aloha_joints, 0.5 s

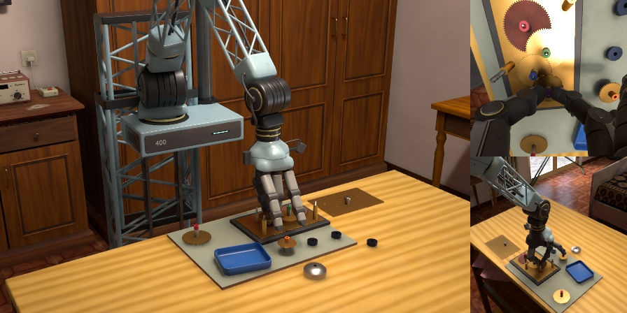R joints 7 28 13 113 -9 38 16, 666 39 71, 4 0 -100, 100 -7 4, 6, tips 0 -16 175, 30 110 169, 0 13 178, -30 108 169. Torso joints 469. Camera 1799 -636 699, -83 43 -35, 46 89 -1
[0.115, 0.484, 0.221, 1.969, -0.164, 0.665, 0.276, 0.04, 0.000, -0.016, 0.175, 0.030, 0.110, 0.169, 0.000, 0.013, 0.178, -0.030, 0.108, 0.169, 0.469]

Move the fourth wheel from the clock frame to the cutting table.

[0.122, 0.424, 0.235, 1.937, -0.138, 0.757, 0.261, 0.00, 0.000, -0.008, 0.172, 0.030, 0.108, 0.170, 0.000, -0.001, 0.172, -0.030, 0.096, 0.176, 0.469]
